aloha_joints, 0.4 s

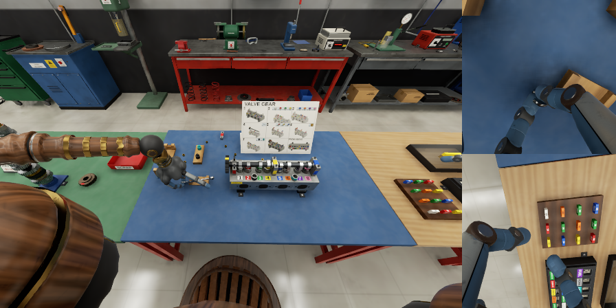R joints 93 106 -96 83 107 -86 31, 500 -795 257, 0 0 -100, 74 -67 0, 39, tips 0 -29 179, 145 0 158, 0 29 178, -140 0 163. L joints 79 94 -113 135 75 -62 -127, 473 326 28, 10 -13 -99, 99 -10 11, 0, tips 0 7 179, 139 0 164, -1 -10 180, -146 0 157. Torso joints 280. Base. Head 10 48. Camera 111 12 703, 65 12 -75, 18 -98 0
[1.371, 1.641, -1.978, 2.362, 1.306, -1.074, -2.221, 0.00, 0.000, 0.007, 0.179, 0.139, 0.000, 0.164, -0.001, -0.010, 0.180, -0.146, 0.000, 0.157, 1.620, 1.851, -1.677, 1.445, 1.862, -1.503, 0.533, 0.20, 0.000, -0.029, 0.179, 0.145, 0.000, 0.158, 0.000, 0.029, 0.178, -0.140, 0.000, 0.163, 0.280, 0.000, 0.000, 0.000, 0.176, 0.841]

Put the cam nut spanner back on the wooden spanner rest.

[1.366, 1.640, -1.977, 2.356, 1.309, -1.075, -2.223, 0.00, 0.000, 0.004, 0.177, 0.139, 0.000, 0.163, -0.001, -0.003, 0.176, -0.146, 0.000, 0.157, 1.620, 1.851, -1.677, 1.444, 1.862, -1.503, 0.533, 0.20, 0.000, -0.029, 0.179, 0.145, 0.000, 0.158, 0.000, 0.029, 0.178, -0.146, 0.000, 0.157, 0.280, 0.000, 0.000, 0.001, 0.176, 0.841]
